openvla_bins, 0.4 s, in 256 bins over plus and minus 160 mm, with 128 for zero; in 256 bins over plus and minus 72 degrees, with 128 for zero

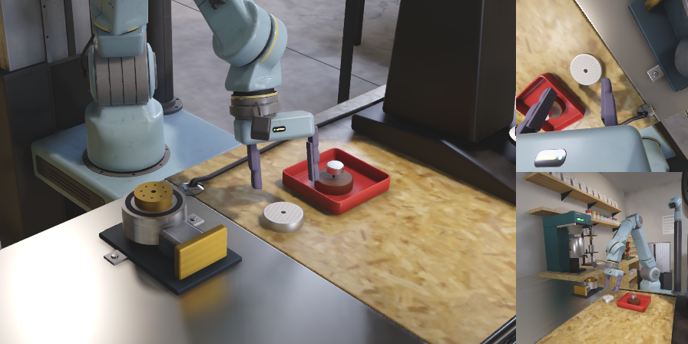R 4 10 1190, 8 98 20, -96 13 -27, 72. Camera 1597, 3 -86 -51

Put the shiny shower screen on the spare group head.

124 137 130 127 129 129 255
